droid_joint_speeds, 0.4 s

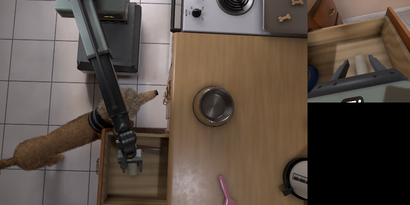R joints -22 235 -14 -52 -159, 916 293 796, 64 6 -77, 9 -100 0, 72. Torso joints 492. Camera 690 382 1925, -10 0 -100, -5 100 1

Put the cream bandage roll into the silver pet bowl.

[0.00, 0.001, 0.01, -0.01, 0.00, 0.35, -0.098]
